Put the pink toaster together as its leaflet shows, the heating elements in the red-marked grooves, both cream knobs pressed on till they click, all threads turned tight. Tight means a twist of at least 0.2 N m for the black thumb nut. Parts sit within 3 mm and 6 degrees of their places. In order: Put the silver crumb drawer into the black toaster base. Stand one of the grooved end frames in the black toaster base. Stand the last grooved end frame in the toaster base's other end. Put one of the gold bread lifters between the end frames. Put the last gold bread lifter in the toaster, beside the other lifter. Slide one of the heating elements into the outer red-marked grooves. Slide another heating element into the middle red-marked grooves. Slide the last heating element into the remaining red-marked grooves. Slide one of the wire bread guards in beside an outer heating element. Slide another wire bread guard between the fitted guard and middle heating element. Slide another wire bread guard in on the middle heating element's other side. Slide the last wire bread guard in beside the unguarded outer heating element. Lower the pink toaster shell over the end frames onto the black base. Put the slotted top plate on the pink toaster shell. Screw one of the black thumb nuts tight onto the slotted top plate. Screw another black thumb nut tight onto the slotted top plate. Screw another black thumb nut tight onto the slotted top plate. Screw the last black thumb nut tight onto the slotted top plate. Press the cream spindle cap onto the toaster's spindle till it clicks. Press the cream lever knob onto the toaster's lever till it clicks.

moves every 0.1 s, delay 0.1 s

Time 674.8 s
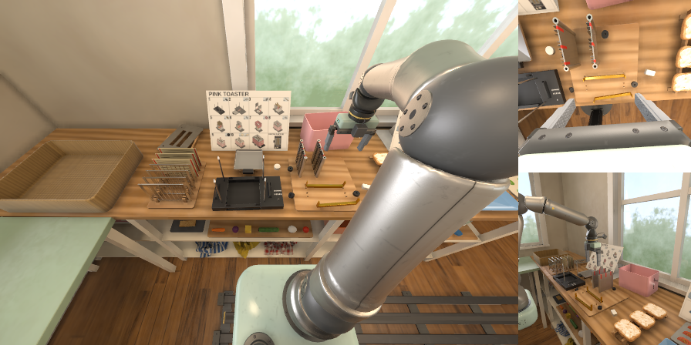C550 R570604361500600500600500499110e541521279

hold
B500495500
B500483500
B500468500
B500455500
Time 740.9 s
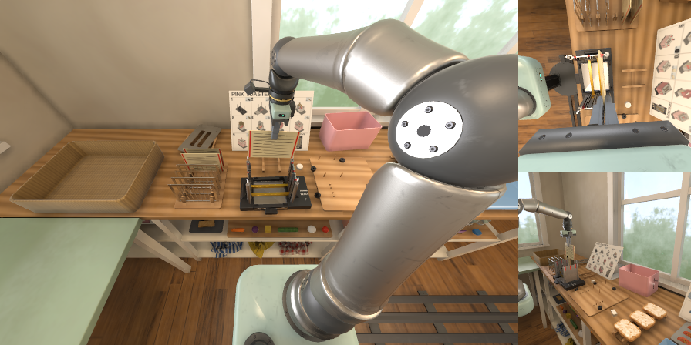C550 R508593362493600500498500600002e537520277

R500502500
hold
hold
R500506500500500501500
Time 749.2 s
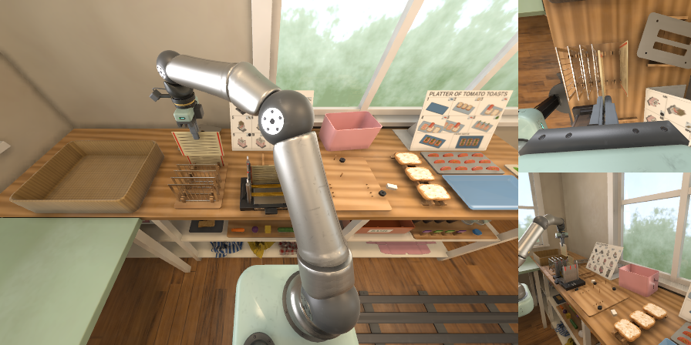C550 R442597371499600501501499600002e511539311

R542478459499499501500
R549484463499499501500e538467451
R556490471499500501500
R559495479499500501500
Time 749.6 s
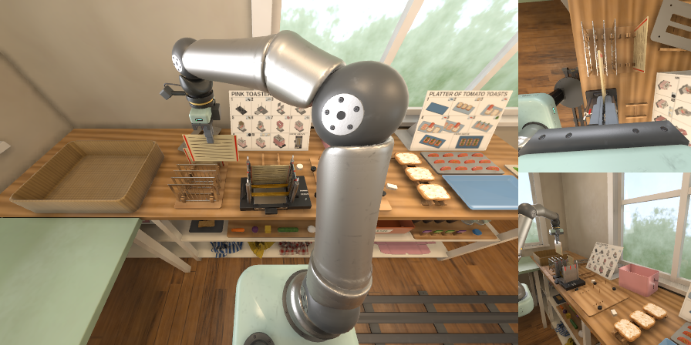C550 R463590355497600501500499600002e527524289

R561499487499499502500
R563503493
R561506498
R557508502500499501500
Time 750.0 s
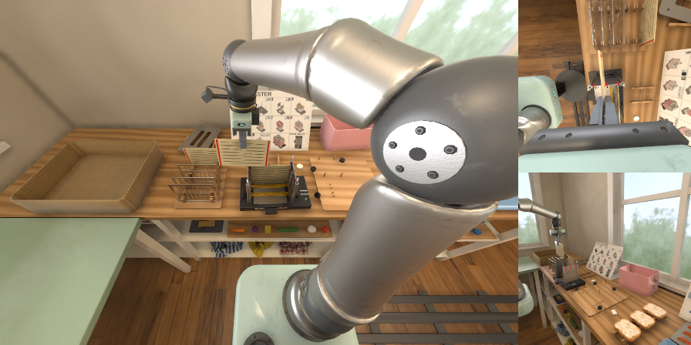C550 R490591350495600500499500600002e530518269

R548508503
R537507504
R525504504
R516502502500500500500
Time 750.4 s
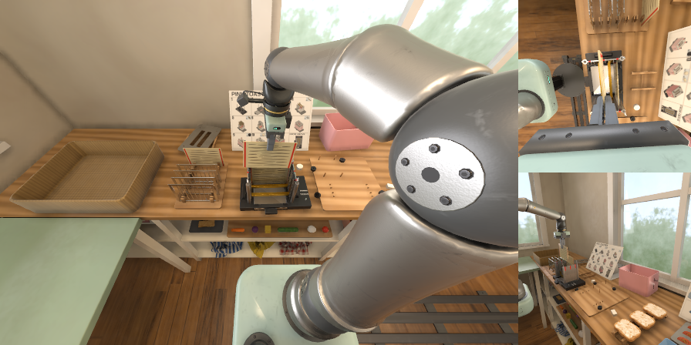C550 R507594351493600500498500600002e530518265

R507501500
hold
hold
R500507501
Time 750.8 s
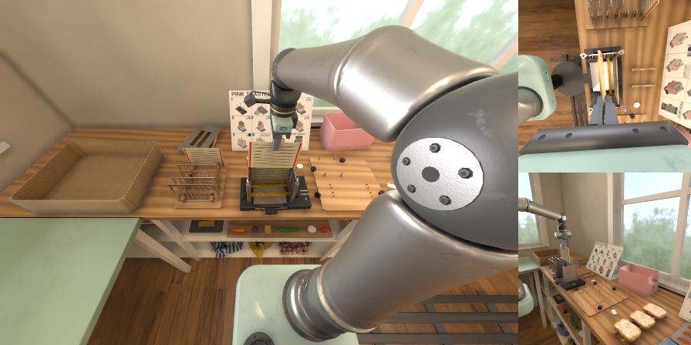C550 R508594351493600500498500600002e530518264

R501514501500500501500
R501514501
R500510500
R501508500
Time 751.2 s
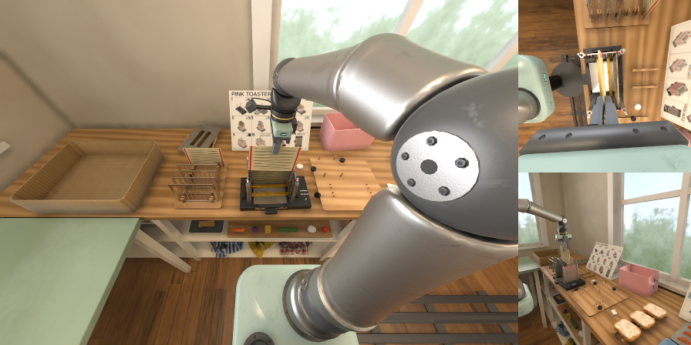C550 R509600352492600500498500600002e531518266

R502506500
R500507500500500498500
R497508500500500496500
R496508500500500496500
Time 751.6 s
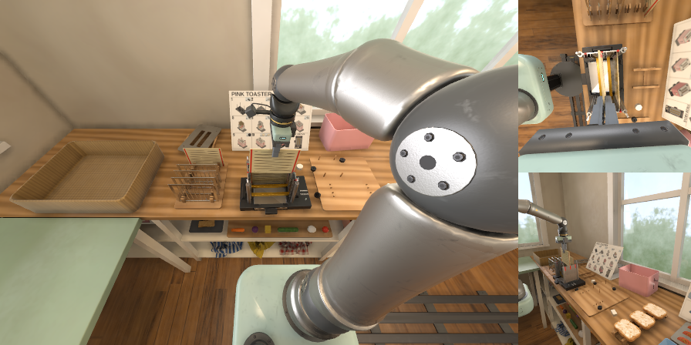C550 R508603352495600500498500600002e531518267

R497507500500500497500
R498505500500500498500
hold
hold
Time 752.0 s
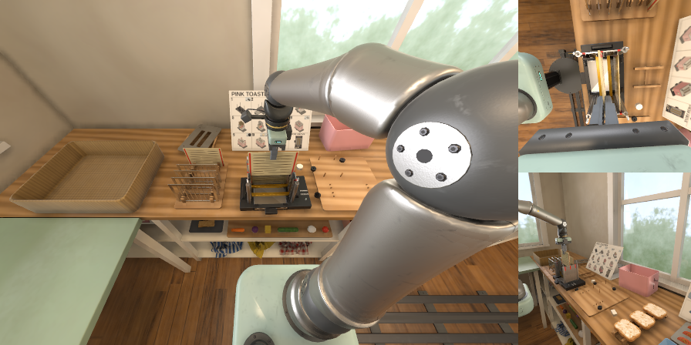C550 R508605352499600500498500600002e532518269

hold
R500505500
R500513500
R500525500
R500535500
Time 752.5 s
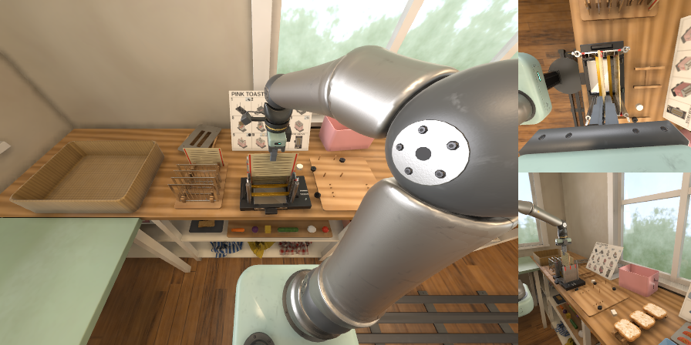C550 R507609352498600500498500600002e533519271

R500540500500500499500
R500539500
R500532500
R500524500
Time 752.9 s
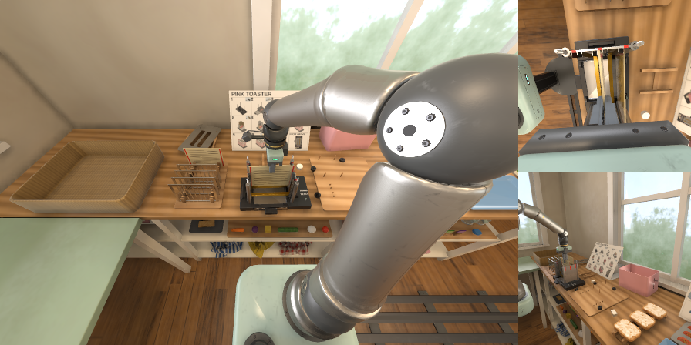C550 R507626352499600500498500600002e535521280

R500517499
R499511500
R500505500
hold
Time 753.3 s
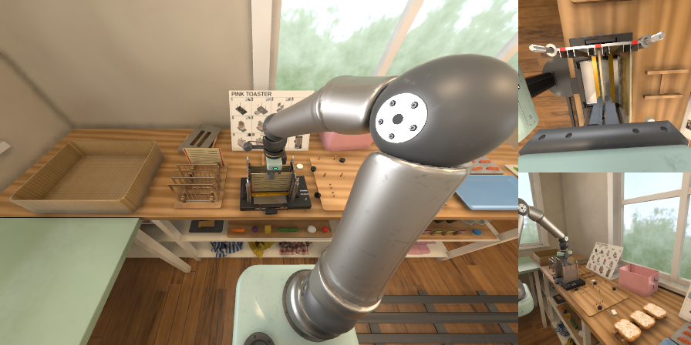C550 R507633352500600500498500600002e536522284

hold
R500501500500500500512
hold
hold
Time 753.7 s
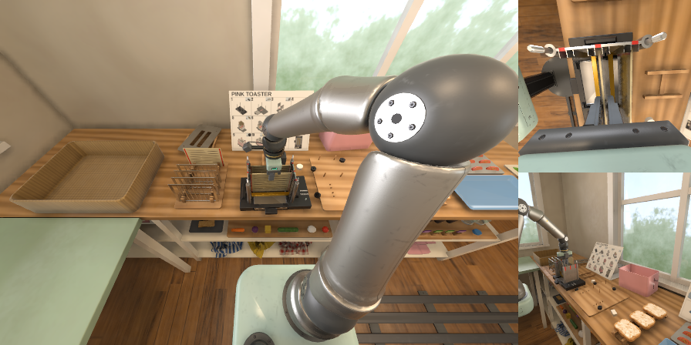C550 R507633352500600500498500600014e536522284

hold
R500497500
R500491500
R500479500
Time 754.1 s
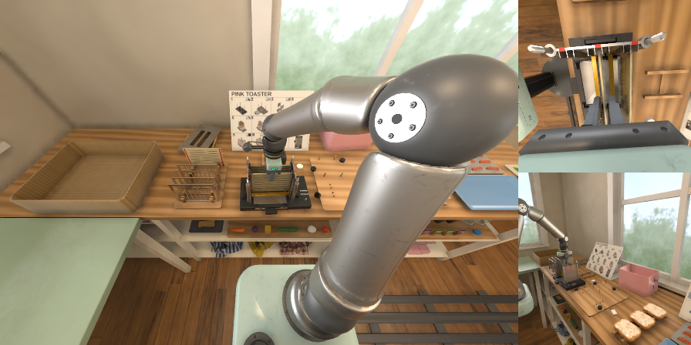C550 R507631352500600500498500600014e536522282

R499466500
R494458503
R486456508
R476464514500501500505
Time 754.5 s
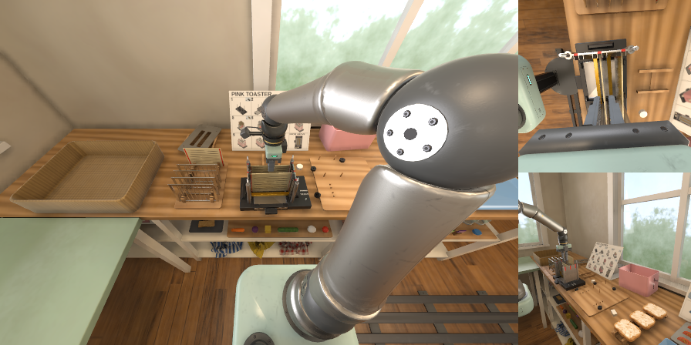C550 R504614354500600500498500600014e533520275

R464478519
R456494524
R451507527e498517550
R450513527
